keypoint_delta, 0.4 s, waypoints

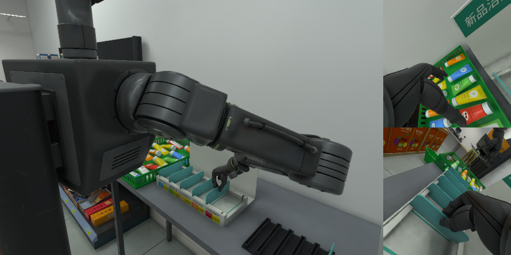R 111 453 709, -3 100 7, -72 -7 69, 0, tips 13 35 104, 20 44 106, 6 45 105, -8 35 49, -18 34 44. L -155 322 983, -2 100 -1, -53 -2 -85, 81, tips 13 11 103, 20 -89 104, 5 -89 105, -9 -33 56, -18 -32 50. Base. Camera 535, 0 28 96, 100 -1 0

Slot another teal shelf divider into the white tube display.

R500516500500500500500500500t506536476i495481489m497482487r500500499l501500500 L501500500498500500498500500t500500500i500500500m500500500r500500500l500500500 B500500500
